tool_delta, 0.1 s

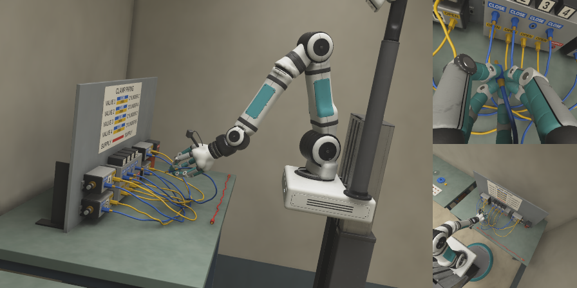R -84 408 1546, -78 61 15, 51 47 72, 7, tips 0 -22 143, 8 -4 146, 4 4 143, -5 3 142, -10 -4 145. Base. Camera 565, 3 19 98, 99 -15 0

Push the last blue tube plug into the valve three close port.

R533519543503523517518t500524485i461514458m478471464r522473466l538514460 B500500500
